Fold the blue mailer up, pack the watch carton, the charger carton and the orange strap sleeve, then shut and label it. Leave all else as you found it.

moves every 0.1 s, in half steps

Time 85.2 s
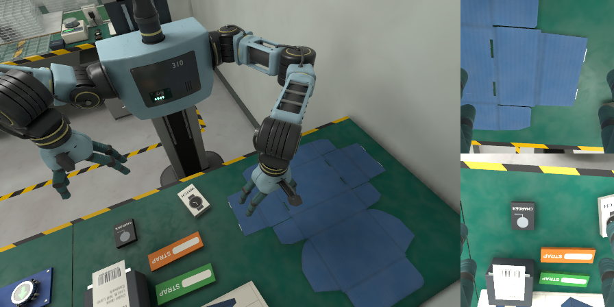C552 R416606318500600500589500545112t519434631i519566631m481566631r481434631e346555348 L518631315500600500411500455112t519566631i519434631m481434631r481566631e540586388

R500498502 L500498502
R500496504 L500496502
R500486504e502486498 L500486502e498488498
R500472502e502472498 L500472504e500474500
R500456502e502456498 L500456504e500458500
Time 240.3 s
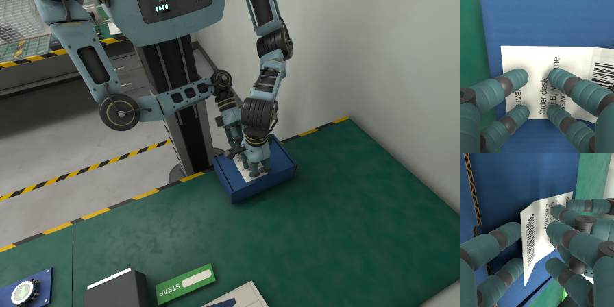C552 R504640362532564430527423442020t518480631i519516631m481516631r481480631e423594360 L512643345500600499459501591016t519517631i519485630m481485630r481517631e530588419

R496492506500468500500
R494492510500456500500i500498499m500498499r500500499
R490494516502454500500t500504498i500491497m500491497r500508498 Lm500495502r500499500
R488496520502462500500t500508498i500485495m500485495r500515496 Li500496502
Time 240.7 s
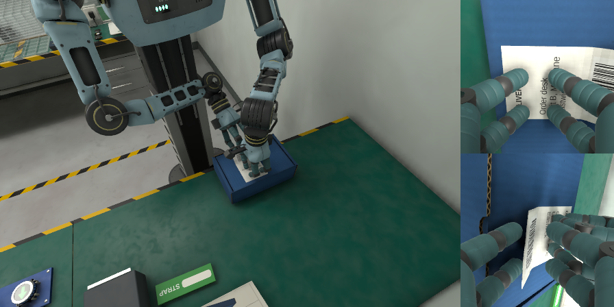C552 R503640363546564439539423449016t518481630i519513630m481513630r481481631e417592354 L512643345500600499459501591016t519517631i519485630m481485630r481517631e530588419

R488496522502476500500t500510497i500484494m500484494r500518494 Lm500494502
R488496524500496500500 Li500495503
R490494526500516500500t500496502i500512504m500512504r500496501e518512524
R490494532500532500500r500493501e532520544 Lt500499500m500493503
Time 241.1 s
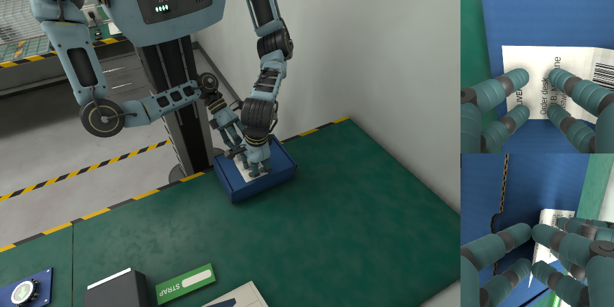C552 R502640365548564440540423450005t518486629i519507628m481506628r481485631e415592353 L512643345500600499459501591015t519517631i519486630m481485630r481517631e530588419

R488492534500540500500r500493501 Li500494503
R490494524500534500500r500497500 Lm500492503
Rr500500499 Li500493503
Rr500501500 Li500493502
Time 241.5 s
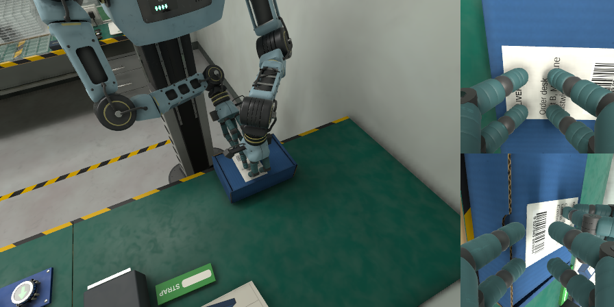C552 R501639369537564433531423444019t518482631i519517631m481517631r481482631e420595360 L511643345500600498459502591015t519516631i519485631m481484631r481516631e530588419

hold
Lt500501500
Li500492503
Lm500492503r500501500
hold
R500500496 Li500491503
hold
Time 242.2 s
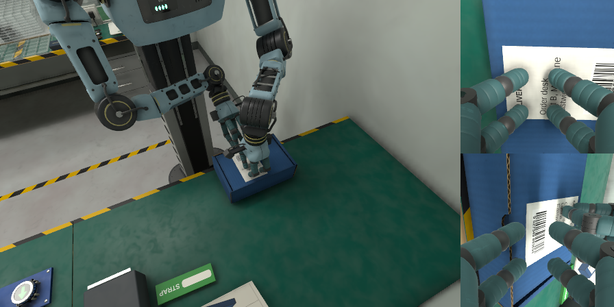C552 R501639369537564433531423444019t518482631i519517631m481517631r481482631e420595360 L511643345501600498459502591016t519517631i519485631m481484631r481517631e530588419

hold
Li500490503
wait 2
R486524532496510500500t500501500i500497499m500496499r500504499 Lm500491503
R474550560492518498500t500505499i500491497m500491497r500509497 L500516502i500489503
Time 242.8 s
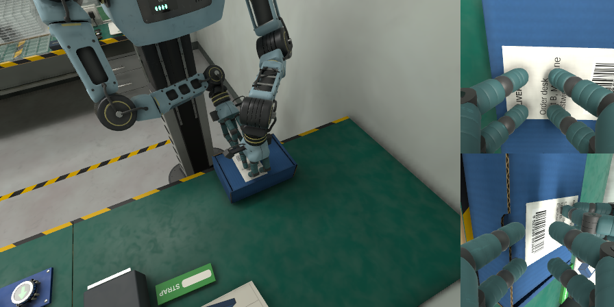C552 R500640369536564432530423444019t518482631i519517631m481517631r481483631e420595361 L511643345501600499459502591016t519517631i519485631m481484631r481517631e530588419

R476574558488516494500t500501500i500497499m500497499r500504499 L496514508
R488582530488510494500t500505498i500492497m500492497r500508497e518512554 L492512516e506502510
R496564506490504494500t500499501i500503502m500504502r500497502 L486512530
R500536496 L480514544m500495502
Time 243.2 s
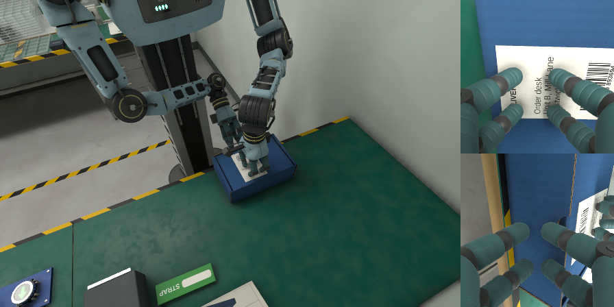C552 R498652376532558425523418447009t518486630i519511629m481510629r481489629e423598371 L510643347501600498459502591022t519517631i519478632m481478633r481517631e531589421

Ri500505502m500505502r500495502 L476514556i500496501m500499501
L472516564i500502500m500505500
L472516568i500507499m500510499
L476514564i500509499m500514498
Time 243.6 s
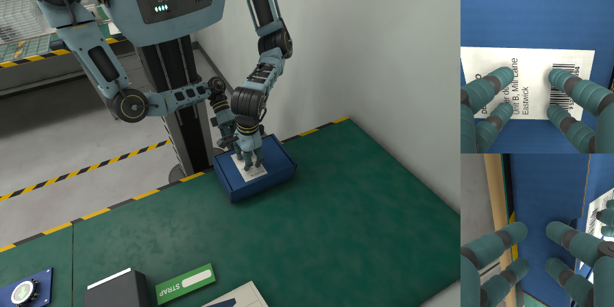C552 R498653375532557425523418448015t518484631i519515631m481515631r481485631e423598372 L506643355501600497459503591027t519517631i519474633m481469634r481517631e532592428

L482514548i500509498m500517497
Li500508498m500517497
Li500507498m500517497
L498510510i500506498m500513497
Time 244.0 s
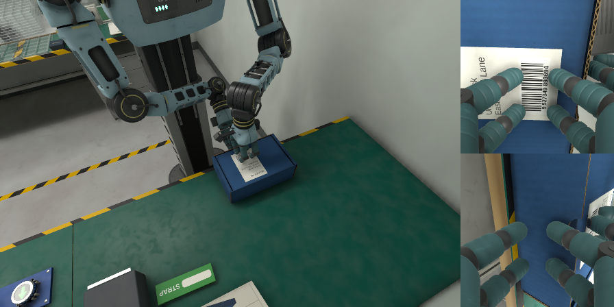C552 R498653375532557425523418448016t518484631i519516631m481515631r481485631e423598372 L504643360501600498459502591020t519517631i519481632m481484631r481517631e532593432

Li500506499
Li500506499m500500499
Lm500495501
Lm500493502
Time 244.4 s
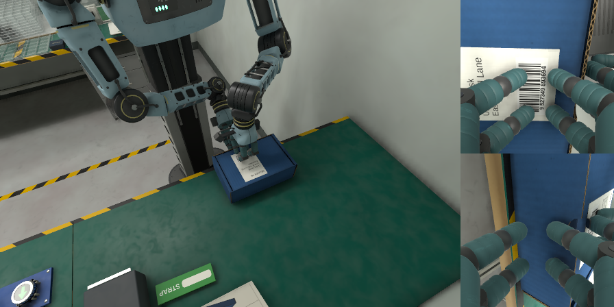C552 R498653375532557425523418448016t518484631i519516631m481515631r481485631e423598372 L504643360500600499459501591016t519516631i519484631m481489630r481516631e532593432

R498500504
hold
Lm500495501
Li500500501m500495501
